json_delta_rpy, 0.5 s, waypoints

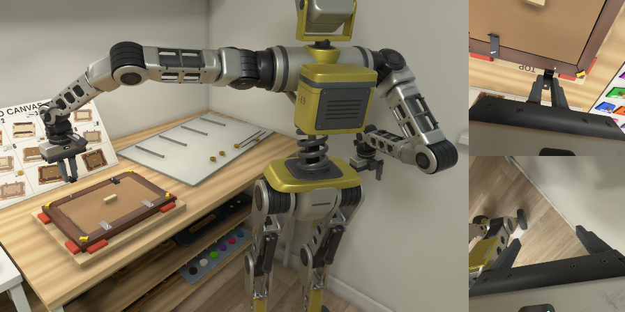R 112 -308 -15, -1 -20 -98, 11 -97 20, 110. L 107 736 107, 1 0 -100, -62 78 -1, 17. Base. Camera -826 439 637, 86 -20 -46, -21 -98 4

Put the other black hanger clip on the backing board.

{"right": {"position": {"x": 0.2, "y": 0.1, "z": 0.0}}, "left": {"position": {"x": -5.5, "y": 10.5, "z": -7.3}, "rotation": {"roll": 0.6, "pitch": 0.3, "yaw": -1.0}, "grip": 0.00}}
